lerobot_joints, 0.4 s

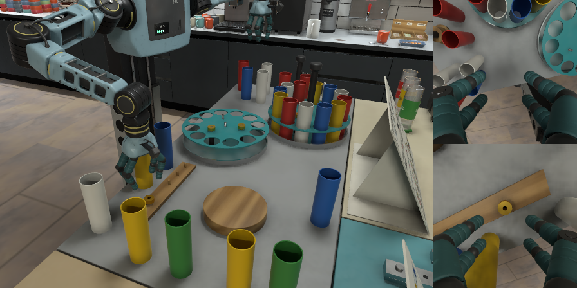R joints 43 82 -63 100 -99 72 -58, 407 -442 89, 0 0 -100, -25 -97 0, 54, tips 18 -35 131, 19 35 131, -19 35 131, -19 -35 131. L joints 120 77 -100 130 -72 101 -38, 348 270 331, 0 0 -100, -5 -100 0, 50, tips 19 33 131, 19 -33 131, -19 -33 131, -19 33 131. Torso joints 758. Base. Camera 969 -907 593, -50 71 -50, 82 58 0
{"right_j1.pos": 42.9, "right_j2.pos": 81.8, "right_j3.pos": -62.6, "right_j4.pos": 99.5, "right_j5.pos": -99.3, "right_j6.pos": 72.2, "right_j7.pos": -58.1, "right_grip.pos": 48, "right_thumb_x.pos": 18.4, "right_thumb_y.pos": -35.2, "right_thumb_z.pos": 131.0, "right_index_x.pos": 18.6, "right_index_y.pos": 35.0, "right_index_z.pos": 130.8, "right_middle_x.pos": -18.6, "right_middle_y.pos": 34.6, "right_middle_z.pos": 130.5, "right_ring_x.pos": -18.6, "right_ring_y.pos": -35.2, "right_ring_z.pos": 130.8, "left_j1.pos": 120.1, "left_j2.pos": 76.7, "left_j3.pos": -99.7, "left_j4.pos": 129.9, "left_j5.pos": -72.1, "left_j6.pos": 100.6, "left_j7.pos": -38.4, "left_grip.pos": 45, "left_thumb_x.pos": 18.6, "left_thumb_y.pos": 33.0, "left_thumb_z.pos": 131.1, "left_index_x.pos": 18.6, "left_index_y.pos": -33.2, "left_index_z.pos": 130.8, "left_middle_x.pos": -18.6, "left_middle_y.pos": -33.0, "left_middle_z.pos": 131.2, "left_ring_x.pos": -18.6, "left_ring_y.pos": 32.9, "left_ring_z.pos": 131.0, "t1.pos": 758.2, "forward.pos": 0.0, "left.pos": 0.0, "turn_left.pos": 0.0}

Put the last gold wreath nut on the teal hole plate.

{"right_j1.pos": 41.9, "right_j2.pos": 81.0, "right_j3.pos": -63.4, "right_j4.pos": 98.7, "right_j5.pos": -100.2, "right_j6.pos": 70.1, "right_j7.pos": -57.9, "right_grip.pos": 48, "right_thumb_x.pos": 18.9, "right_thumb_y.pos": -36.0, "right_thumb_z.pos": 130.5, "right_index_x.pos": 18.6, "right_index_y.pos": 34.8, "right_index_z.pos": 130.8, "right_middle_x.pos": -18.6, "right_middle_y.pos": 35.3, "right_middle_z.pos": 130.5, "right_ring_x.pos": -18.6, "right_ring_y.pos": -35.6, "right_ring_z.pos": 130.8, "left_j1.pos": 120.1, "left_j2.pos": 76.7, "left_j3.pos": -99.7, "left_j4.pos": 130.0, "left_j5.pos": -72.1, "left_j6.pos": 100.7, "left_j7.pos": -38.3, "left_grip.pos": 45, "left_thumb_x.pos": 18.6, "left_thumb_y.pos": 32.6, "left_thumb_z.pos": 131.3, "left_index_x.pos": 18.6, "left_index_y.pos": -33.2, "left_index_z.pos": 130.7, "left_middle_x.pos": -18.6, "left_middle_y.pos": -33.0, "left_middle_z.pos": 130.6, "left_ring_x.pos": -18.6, "left_ring_y.pos": 33.2, "left_ring_z.pos": 131.0, "t1.pos": 758.2, "forward.pos": -0.1, "left.pos": 0.1, "turn_left.pos": 0.0}
